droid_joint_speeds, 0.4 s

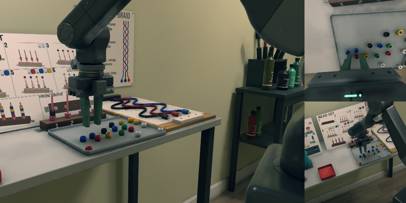R joints -5 49 81 0 49 21, 600 -17 55, 0 0 -100, -27 -96 0, 25. Torso joints 472. Camera 96 579 272, 47 -86 -20, -88 -48 3

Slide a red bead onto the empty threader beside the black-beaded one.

[-0.01, 0.00, 0.14, 0.00, -0.14, 0.01, 0.78, 0.000]
